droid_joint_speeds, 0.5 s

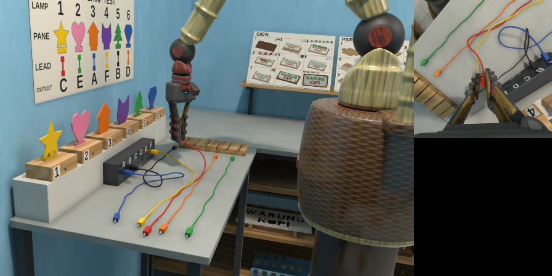R joints 5 26 38 85 -1 30 34, 599 -47 116, 0 -1 -100, 60 80 -1, 12. Torso joints 342. Base. Camera 206 1171 471, 23 -94 -27, -97 -25 6

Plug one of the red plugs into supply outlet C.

[-0.20, 0.16, -0.06, -0.17, 0.01, 0.05, -0.50, 1.00, 0.000, 0.000, 0.000, 0.000]
